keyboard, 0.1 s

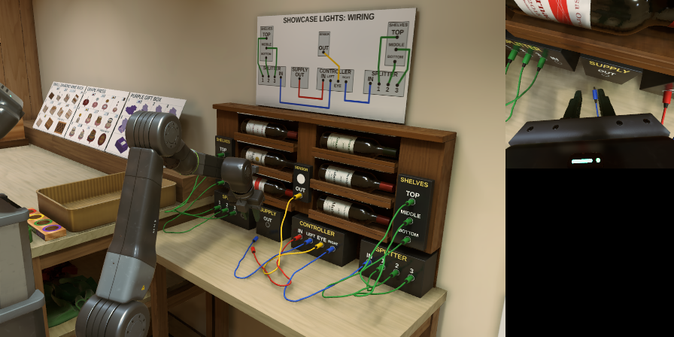R 4 541 1397, 20 85 49, 92 1 -39, 30. Base. Camera 1414, 0 26 97, 100 -1 0

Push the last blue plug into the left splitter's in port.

> d3 f4 s1 q1
